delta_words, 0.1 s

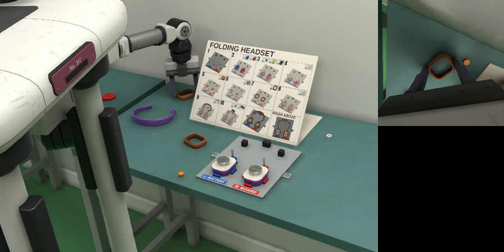R -95 793 1630, 0 100 -1, 100 0 -1, 64. Base. Camera 1546, -5 49 87, 99 10 0

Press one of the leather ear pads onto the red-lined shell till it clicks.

R up 8 close 3 B500500500
